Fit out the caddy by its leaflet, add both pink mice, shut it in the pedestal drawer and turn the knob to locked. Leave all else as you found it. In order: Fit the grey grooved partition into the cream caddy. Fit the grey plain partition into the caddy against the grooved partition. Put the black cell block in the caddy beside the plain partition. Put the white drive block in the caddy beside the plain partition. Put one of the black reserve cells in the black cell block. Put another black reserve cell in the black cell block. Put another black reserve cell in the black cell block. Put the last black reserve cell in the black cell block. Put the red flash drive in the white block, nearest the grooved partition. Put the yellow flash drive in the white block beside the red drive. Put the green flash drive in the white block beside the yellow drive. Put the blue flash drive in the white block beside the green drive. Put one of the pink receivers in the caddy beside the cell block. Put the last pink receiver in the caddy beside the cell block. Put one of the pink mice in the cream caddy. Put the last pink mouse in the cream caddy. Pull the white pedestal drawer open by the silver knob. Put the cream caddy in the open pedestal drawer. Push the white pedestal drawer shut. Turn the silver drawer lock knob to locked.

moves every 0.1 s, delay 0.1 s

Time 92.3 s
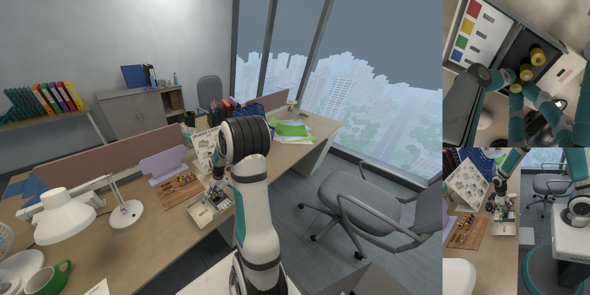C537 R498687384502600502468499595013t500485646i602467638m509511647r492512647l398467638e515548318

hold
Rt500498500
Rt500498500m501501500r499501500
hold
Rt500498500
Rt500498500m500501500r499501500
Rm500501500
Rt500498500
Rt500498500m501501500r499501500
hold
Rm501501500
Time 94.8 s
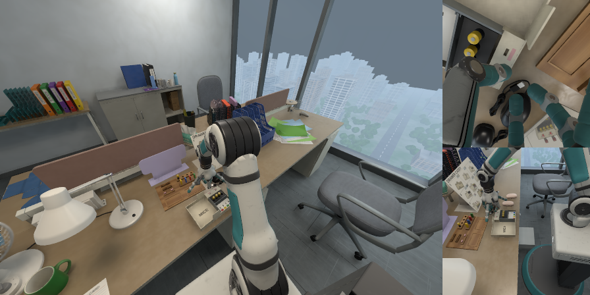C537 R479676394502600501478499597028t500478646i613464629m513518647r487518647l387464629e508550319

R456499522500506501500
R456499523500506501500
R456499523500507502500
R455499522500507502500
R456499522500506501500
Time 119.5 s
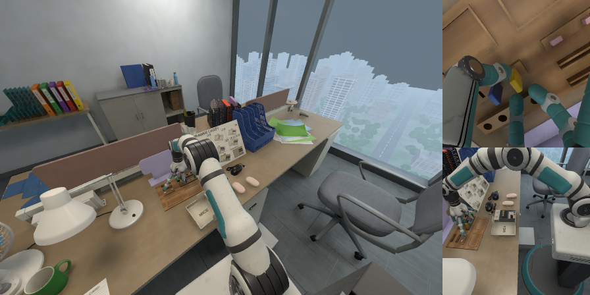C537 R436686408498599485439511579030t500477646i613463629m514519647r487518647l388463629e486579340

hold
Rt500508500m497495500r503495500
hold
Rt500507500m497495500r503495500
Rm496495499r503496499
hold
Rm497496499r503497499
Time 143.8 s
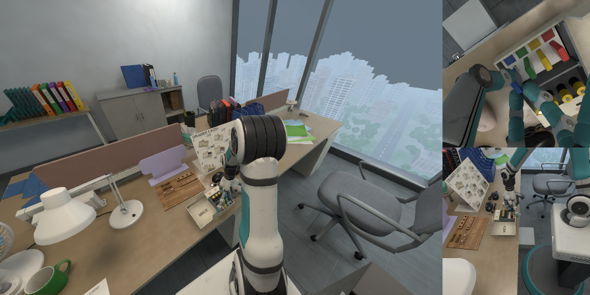C537 R513683376500600491432507573014t500485647i613463629m509512647r491512648l388463629e521545314

R501504499
R501504499
R501504499
R500503499
hold
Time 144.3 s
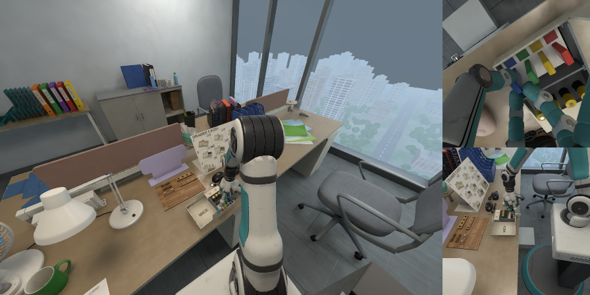C537 R513686376500600491432507573014t500485647i613463629m509512647r491512648l388463629e521546316

hold
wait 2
Rt500492499m503505500r497505500
hold
Rt500492499m503505500r497505500
Rt500494500m504505500r497504500
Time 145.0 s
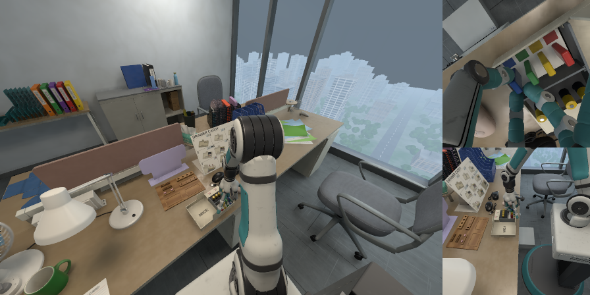C537 R513686376500600491432507573021t500481646i613463629m511514647r490515647l388463629e521546316

Rt500498501m502502500r498502500
Rt500500501m501501500
Rt500502501
Rr500500499
hold
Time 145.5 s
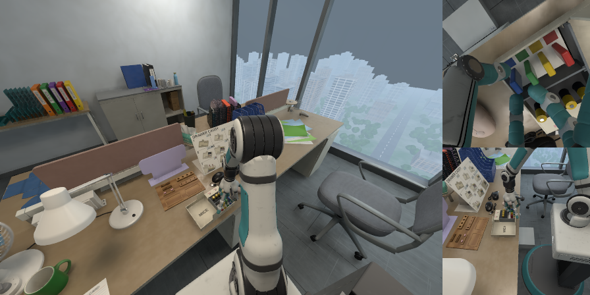C537 R513686376500600491432507573030t500477647i613463629m514518647r487518647l388463629e521546316

hold
R500487500t500504500m497497500r502497500
R495475501t500504498m498497498r501498499
R479475504501501500500t500510495i496501503m494492495r505492496l503501503
R462482508501502500500t500502500i500500499m499498500r501498500l499500500
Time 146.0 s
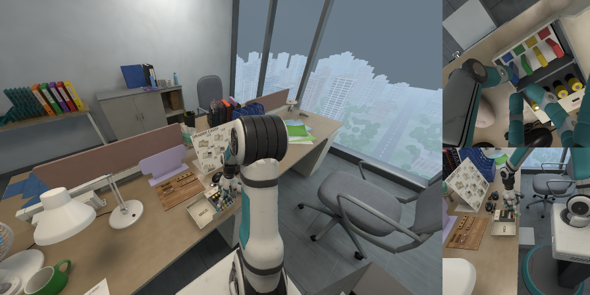C537 R510680377500600492432506573023t500481646i613463629m512516646r488516646l388463629e521544313

R451490511501502500500t500503499i499500500m498498499r502497499l501500501
R448496512501502501500t500508496i497501503m495494497r505494497l505502504
R447499512502503501500t500498501i502499499m501501501r499501501l499500500
R447500512502503501500t500502499i500500501m498498499r502498499l501500501
R448500511502502501500t500493504i503499498m503504503r497504503l496499497
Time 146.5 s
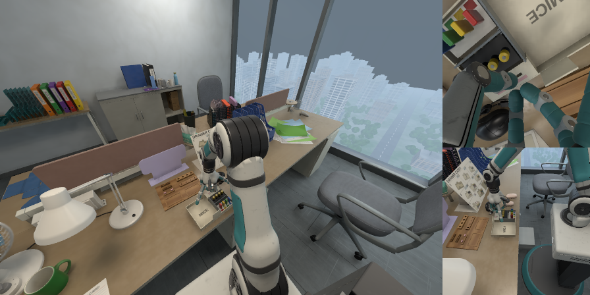C537 R483676383500600494436505577011t500487644i611464630m508511644r492511644l390464631e512546314

R448499511502502500500m502503502
R447499512502502500500
R447499512501502501500
R448499512501502501500
R449499512502503501500
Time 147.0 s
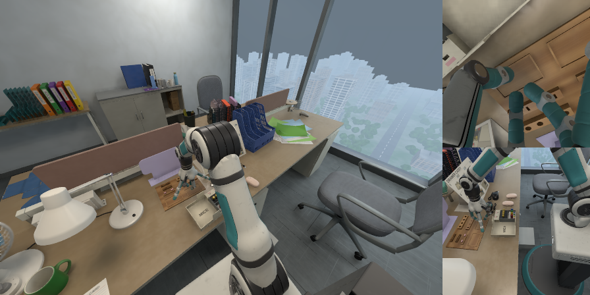C537 R450676390501600497439503579020t500482646i611464630m510514646r490514647l387464629e496555322

R448500511502503501500
R449501511502502501500
R457511510
R467522508501501501500
R482526504
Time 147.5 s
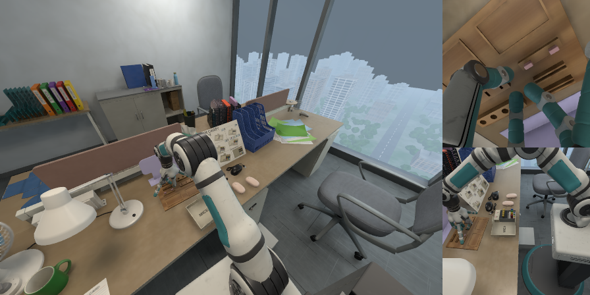C537 R425682396501600499442501582020t500482646i611464630m510514646r490514647l387464629e482569328

R495522501
R501512499
R502503499
hold
hold
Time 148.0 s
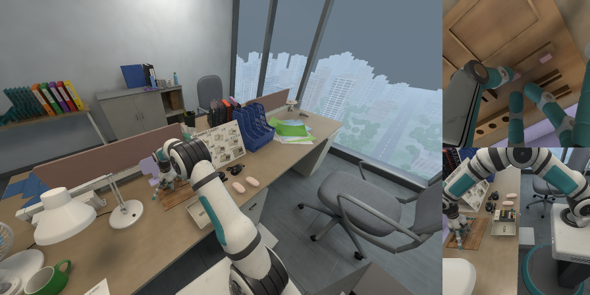C537 R423688396500600500442500582020t500482646i611464630m510514646r490514647l387464629e480572330

R502504500
R502510500
R502512500
R501511500
R501506499
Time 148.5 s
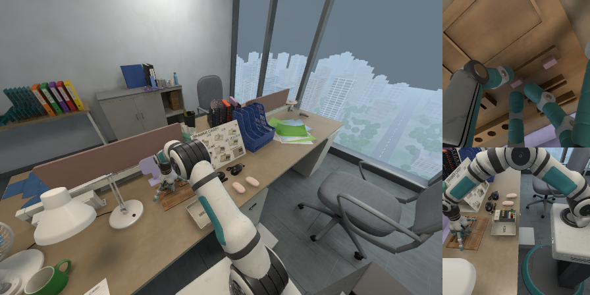C537 R424692396500600500442500582020t500482646i611464630m510514646r490514647l387464629e480574331

hold
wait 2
Rt500502500m499499500r501499500
Rt500505500m497496500r503496500
hold
Rt500505500m497496500r503496500
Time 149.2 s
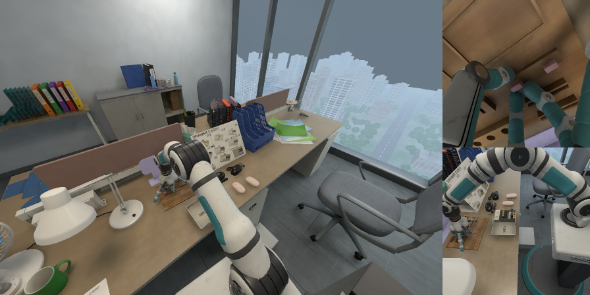C537 R424694396500600500442500582015t500485647i611464630m509513647r491512647l387464629e479574331

Rt500505500m497496500r503496500
Rt500505500m497496500r503496500
Rt500502500m497495500r504495500
Rt500503498i501500499m498497498r502497498l501500501
Rt500504497i499501501r503497497l503501503
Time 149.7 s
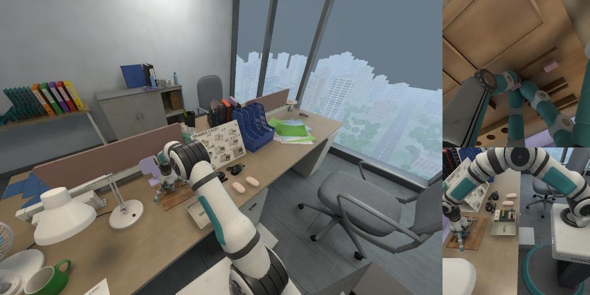C537 R424693396500600500442500582007t500489648i611464630m507509648r493509648l387464629e479574331

Ri497501502l504501504
Ri497501502l505501504
Rt500503498m497498498
hold
R501498500i502499498r502497498l504501503
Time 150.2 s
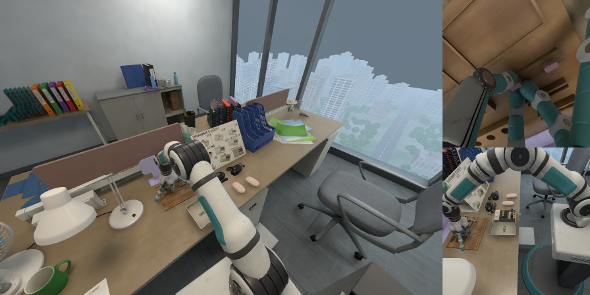C537 R424693396500600500442500582007t500489647i604466637m507509647r493509647l392465634e479574331

R501489500l505502504
R503478500
R510467499
R520464499500499500500
R533475499
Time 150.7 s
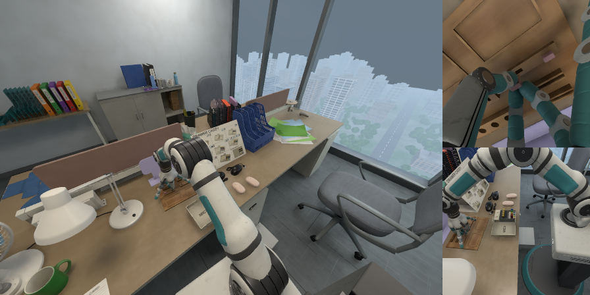C537 R425685396500600500442500582007t500489646i602467638m507509647r493509647l397467638e482570329

R545489499500498500500
R550497499
R551499499500498500500
R550499499
R550499498500498499500
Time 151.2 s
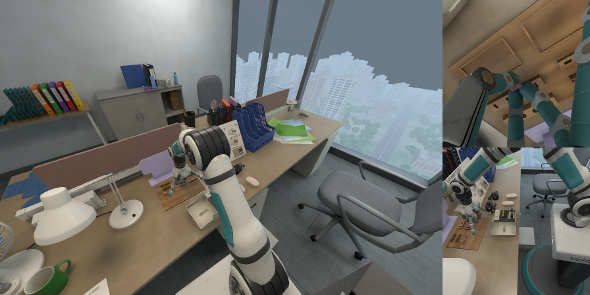C537 R451679395499600500439499580007t500489646i602467638m507509647r493509647l398467638e497557324

R550499498
R550499499499499500500
R550499499499498500500
R550500498500498499500
R548504498
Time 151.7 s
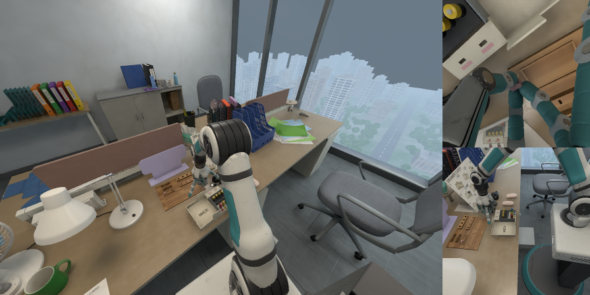C537 R475679395499600499437500578007t500489646i602467638m507509647r493509647l398467638e507552322

R543511498500499499500
R527517499
R512519499500499500500
R503512500
R501504499
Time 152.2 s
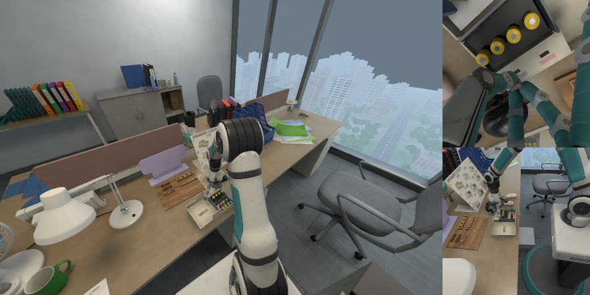C537 R493686395500600499435500576007t500489646i602467638m507509647r493509647l398467638e513552325

hold
hold
Rm498497498r504497498l501500500
hold
R500500500500499499500
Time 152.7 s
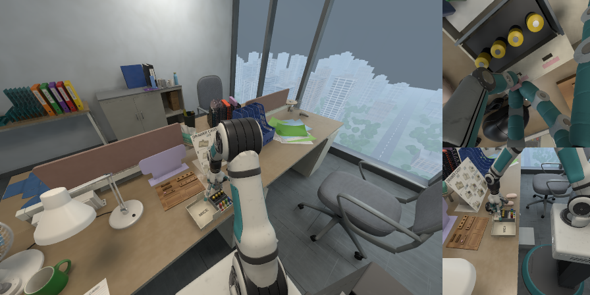C537 R493687395500600500435500576007t500489646i602467638m507509647r493509647l398467638e513552325

R499501500500497499500
R498501500500497499500
R500501500
R501501499
R501502499
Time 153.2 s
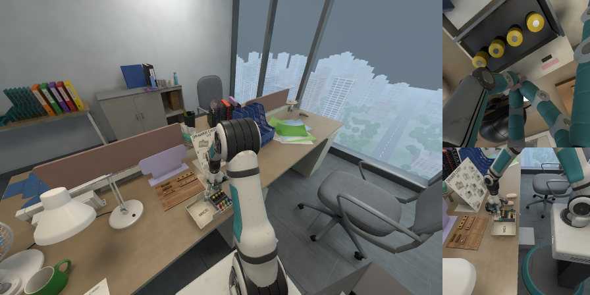C537 R493688395501600500433501574007t500489646i602467638m507509647r494509647l399467638e512553326

R501502499
R501502500
R501502500
R501502499
R500501499
